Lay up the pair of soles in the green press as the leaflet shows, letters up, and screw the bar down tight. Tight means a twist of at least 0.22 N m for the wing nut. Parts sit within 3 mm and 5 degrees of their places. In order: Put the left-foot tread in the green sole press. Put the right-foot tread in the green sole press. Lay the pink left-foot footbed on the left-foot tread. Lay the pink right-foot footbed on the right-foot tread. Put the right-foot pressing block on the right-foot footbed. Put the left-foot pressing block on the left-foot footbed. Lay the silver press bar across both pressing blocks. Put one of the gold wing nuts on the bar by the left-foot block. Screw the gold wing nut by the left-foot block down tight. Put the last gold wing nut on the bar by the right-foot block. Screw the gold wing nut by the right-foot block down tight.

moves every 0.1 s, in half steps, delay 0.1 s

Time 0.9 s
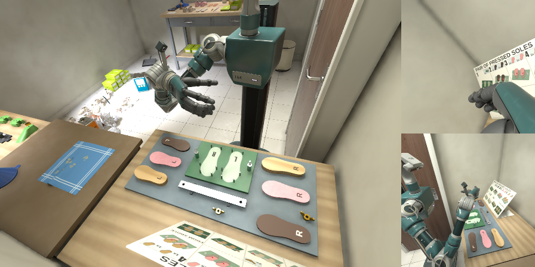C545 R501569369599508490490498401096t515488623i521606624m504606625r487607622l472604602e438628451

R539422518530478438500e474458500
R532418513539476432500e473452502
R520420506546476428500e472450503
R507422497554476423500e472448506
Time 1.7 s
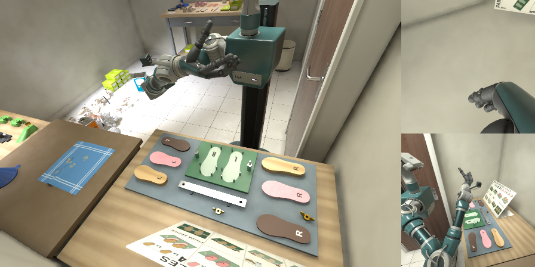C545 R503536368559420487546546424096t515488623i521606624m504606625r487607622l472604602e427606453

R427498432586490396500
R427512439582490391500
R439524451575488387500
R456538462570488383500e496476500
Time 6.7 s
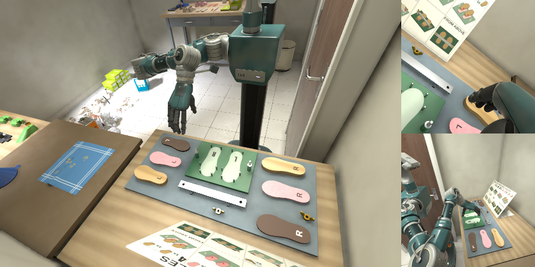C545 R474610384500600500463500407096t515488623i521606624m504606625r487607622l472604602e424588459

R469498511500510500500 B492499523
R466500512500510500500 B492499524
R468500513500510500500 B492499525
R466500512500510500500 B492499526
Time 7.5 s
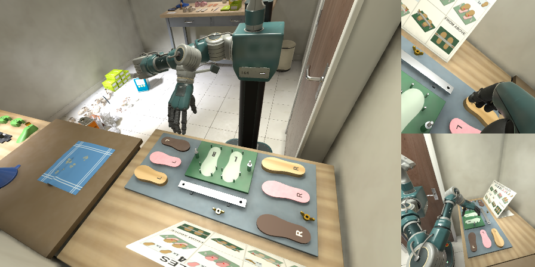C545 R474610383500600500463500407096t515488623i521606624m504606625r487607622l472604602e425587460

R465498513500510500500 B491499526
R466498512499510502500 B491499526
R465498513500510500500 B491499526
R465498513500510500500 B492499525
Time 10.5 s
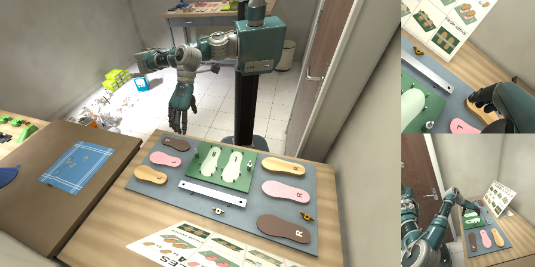C545 R475610383500600500464500407096t515488623i522606624m505606625r487590622l472598606e427583464

Rr502463447l506449456
Rl503477457
Rl500498475
Rr500500496l500501494
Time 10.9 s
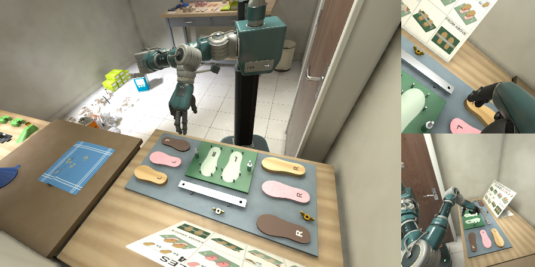C545 R475610383500600500464500407096t515488623i523606624m506606625r490540568l479538565e427583464

R500504504t500503501i500494501m500497500l500501496
R486528515500502500500t500509501i500488501m500491500
R467554529499504502500t500512501i501486501m500488500
R445578545499506502500t500512500i501488500m500488500
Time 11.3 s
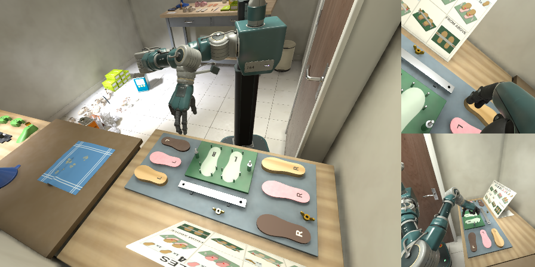C545 R473614385500600500463500407089t515494624i523596626m506600625r490540566l478539560e426582470

R432586558497506501500t500511500i500491500m500488500
R425576561497506501500t500506500i500496500m500494500
R429556559497506501500t500506500i500497500m500495500
R444534547t500506500i500498500m500498500
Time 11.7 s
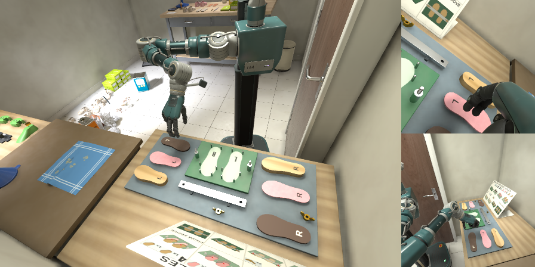C545 R458630396499600499459499409066t515506624i524586626m506588625r490540566l478539560e427573493

R462518533500502500500t500518499i499492500m500492499r500501498l501500498
R480506516t500503500i500498500m500498500r501500500l501500500
Rt500496500i500502500
Rr500500501
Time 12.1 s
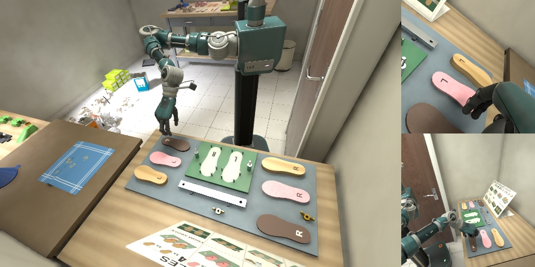C545 R451633402500600499458499409051t515516624i523581626m506583625r490540566l479539559e429569500

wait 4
R503498499
hold
hold
R500504500
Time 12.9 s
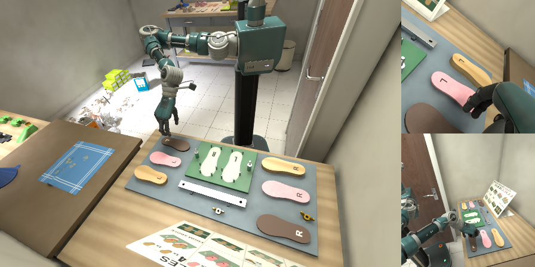C545 R451633401500600499458499409060t515510624i524584626m506584625r490540566l479539560e429569499

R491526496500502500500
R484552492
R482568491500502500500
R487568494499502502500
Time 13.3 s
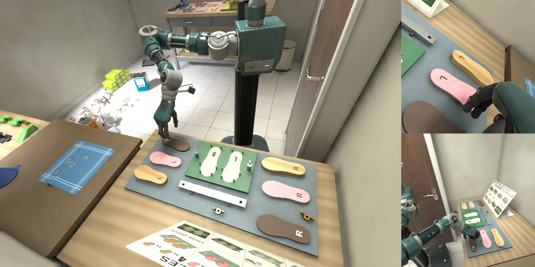C545 R449640400500600499457499410060t515510624i524584626m506584625r490540566l479539560e428570497

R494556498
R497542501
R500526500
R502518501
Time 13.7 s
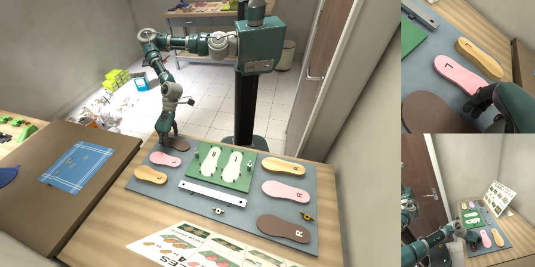C545 R447651399499600499456498410060t515510624i524584626m506584625r490540566l479539560e427572493

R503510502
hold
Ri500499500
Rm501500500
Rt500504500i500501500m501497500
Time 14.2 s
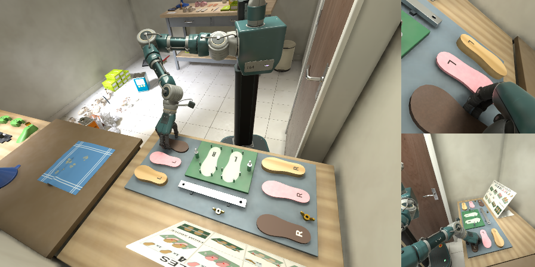C545 R447652399499600499456498410060t515510624i524585626m506585625r490540566l479539560e427572493

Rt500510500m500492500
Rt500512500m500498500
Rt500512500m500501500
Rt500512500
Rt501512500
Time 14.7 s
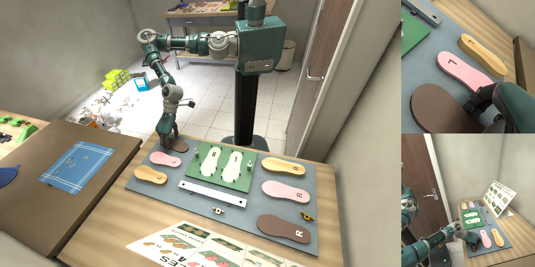C545 R448652400500600499456499410057t514513625i524586626m506583625r490540566l479539560e427572493

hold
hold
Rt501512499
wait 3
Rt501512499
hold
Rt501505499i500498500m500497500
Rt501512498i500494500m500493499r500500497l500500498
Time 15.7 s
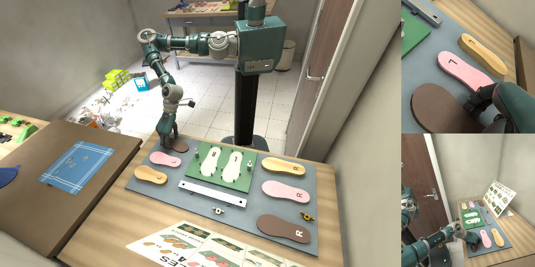C545 R448652400500600499456499410054t515516625i524586626m506583625r490540566l479539560e427572493

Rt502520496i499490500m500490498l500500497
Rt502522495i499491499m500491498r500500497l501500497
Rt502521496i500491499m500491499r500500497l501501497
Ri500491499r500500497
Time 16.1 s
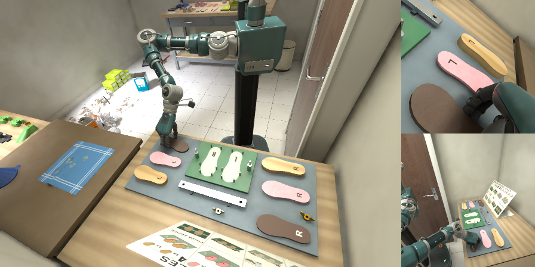C545 R447652399500600499456499410042t515521624i523580625m507577625r490540562l479540556e427572493

R500498500i500491499m499491498r500500497l500500498
R498476499499504502500t502520495i499490499m499491498r500500497l500500498e501500513
R502446497499510502500t501520495m499490498l500500498e503502514
R521412490499524502500r500501497l500501498
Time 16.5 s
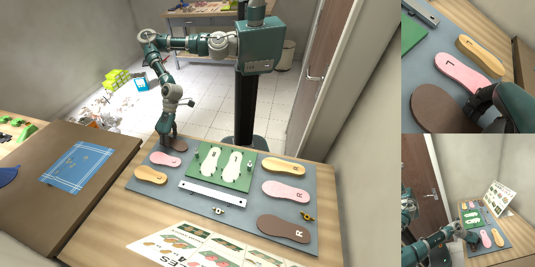C545 R447648399499600499454498411041t515522624i523579625m506576625r490540559l479540553e428573494

R542400479500540500500
R573418461500554500500
R597450448500562500500m500490497r500501499l500501499
R613478439502564501500
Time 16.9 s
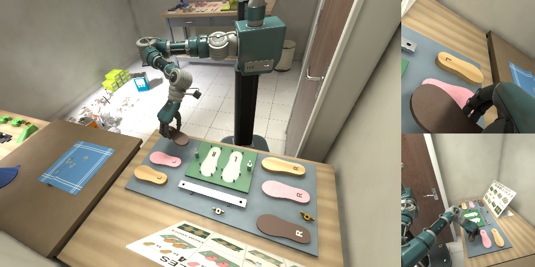C545 R459632393499600498427498432040t515522624i523579625m506576625r490541557l478541552e426582475

R610490440502562501500e549568291
R592496452502550501500r499501499e553514337
R568494468502536501500e542460389
R553496477500530500500e536436418
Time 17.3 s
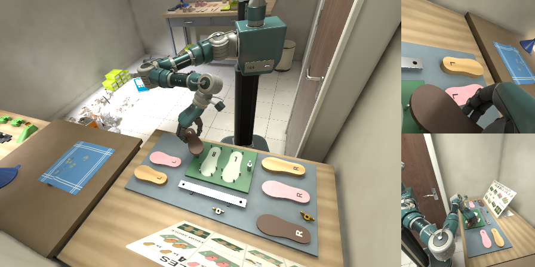C545 R477631382498600500408499462040t515522624i523579625m506576625r490542556l478542551e435587441

R548496476500528500500
R562496466500536500500
R586496455502548501500e591428392
R608496443499558502500e621420383
